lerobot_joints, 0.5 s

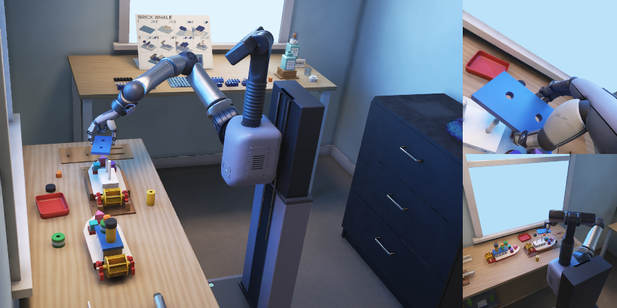R joints 152 53 39 114 91 53 -105, 514 -162 172, 6 24 -97, 97 -25 0, 53, tips 13 6 105, 20 72 106, 6 72 105, -8 36 47. Torso joints 624. Base. Camera 757 1561 1063, -34 -82 -46, -94 33 11
{"j1.pos": 151.8, "j2.pos": 52.6, "j3.pos": 38.6, "j4.pos": 114.3, "j5.pos": 91.0, "j6.pos": 52.7, "j7.pos": -104.9, "grip.pos": 66, "thumb_x.pos": 13.4, "thumb_y.pos": 6.3, "thumb_z.pos": 104.5, "index_x.pos": 20.2, "index_y.pos": 72.0, "index_z.pos": 105.5, "middle_x.pos": 5.7, "middle_y.pos": 72.0, "middle_z.pos": 105.3, "ring_x.pos": -8.3, "ring_y.pos": 36.0, "ring_z.pos": 46.6, "t1.pos": 623.8, "forward.pos": 0.0, "left.pos": 0.0, "turn_left.pos": 0.0}

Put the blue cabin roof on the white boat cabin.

{"j1.pos": 147.1, "j2.pos": 51.0, "j3.pos": 42.6, "j4.pos": 115.1, "j5.pos": 95.2, "j6.pos": 46.7, "j7.pos": -115.5, "grip.pos": 47, "thumb_x.pos": 15.5, "thumb_y.pos": 36.3, "thumb_z.pos": 98.7, "index_x.pos": 19.0, "index_y.pos": 57.2, "index_z.pos": 104.4, "middle_x.pos": 5.3, "middle_y.pos": 56.3, "middle_z.pos": 102.2, "ring_x.pos": -8.3, "ring_y.pos": 36.0, "ring_z.pos": 46.5, "t1.pos": 623.8, "forward.pos": 0.1, "left.pos": 0.2, "turn_left.pos": 0.0}
